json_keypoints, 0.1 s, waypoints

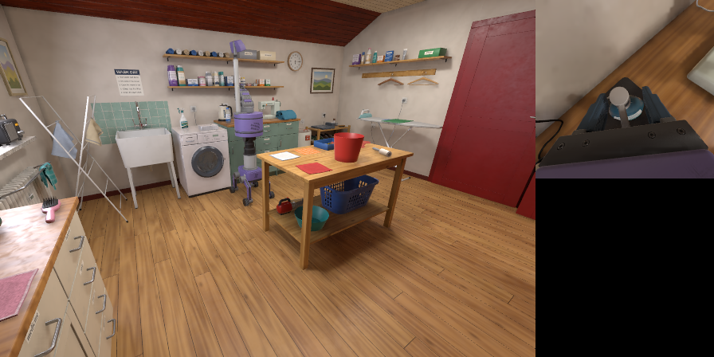R 825 -291 258, 59 -44 -68, -60 -80 1, 60. Base. Camera -2441 1223 553, 79 -48 -38, -52 -85 -1
{"arm": {"points": [754.0, -238.1, 339.3, 848.4, -258.9, 257.7, 800.6, -323.2, 258.2]}, "base": [0.0, 0.0, 0.000]}

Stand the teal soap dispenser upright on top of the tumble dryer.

{"arm": {"points": [761.1, -239.7, 338.2, 856.0, -261.0, 257.3, 808.4, -325.5, 258.2]}, "base": [0.5, -0.6, 0.000]}
